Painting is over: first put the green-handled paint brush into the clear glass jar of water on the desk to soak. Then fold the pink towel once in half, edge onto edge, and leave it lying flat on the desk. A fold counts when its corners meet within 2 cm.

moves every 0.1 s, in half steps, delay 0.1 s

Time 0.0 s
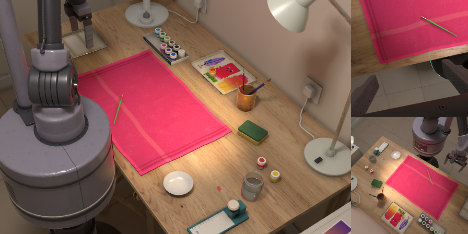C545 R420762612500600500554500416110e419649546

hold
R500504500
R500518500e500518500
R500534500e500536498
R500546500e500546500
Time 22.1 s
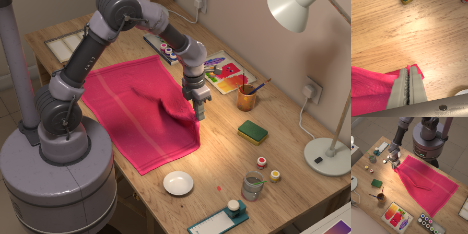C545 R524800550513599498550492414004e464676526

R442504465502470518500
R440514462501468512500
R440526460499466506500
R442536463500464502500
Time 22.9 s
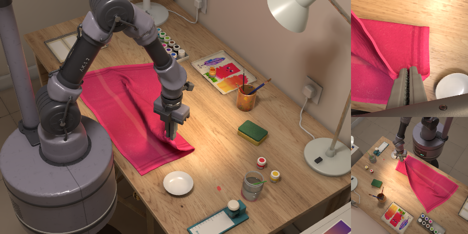C545 R499810534500600500586500449004e461673520

R457552471500468500500
R463548475500474500500
R468544480500480500500
R476538483
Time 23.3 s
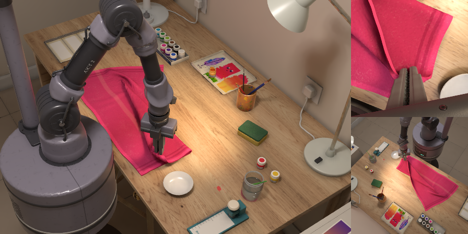C545 R488822527500600501596500472004e469678520

R482528486
R491516493
hold
R500500500
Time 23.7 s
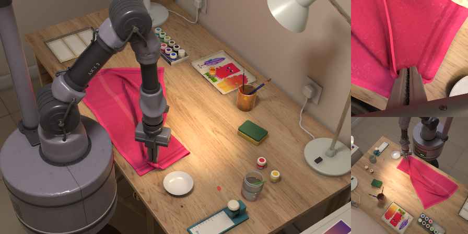C545 R485827525500600501597500474004e472681520

hold
hold
hold
R500500500500498500530
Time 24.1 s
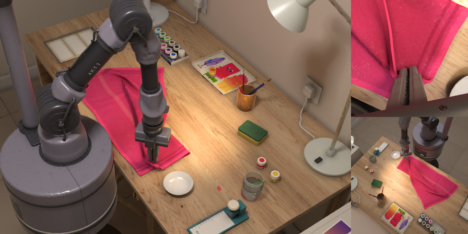C545 R485827525500600501597500474004e472680520

hold
hold
hold
hold
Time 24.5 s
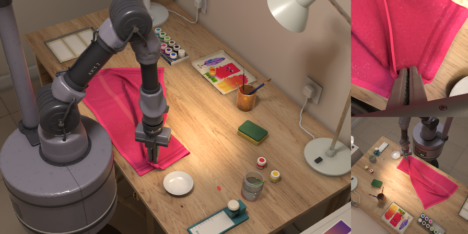C545 R485827525500600501597500475012e472680520

hold
R500498500
R499476508
R500450518
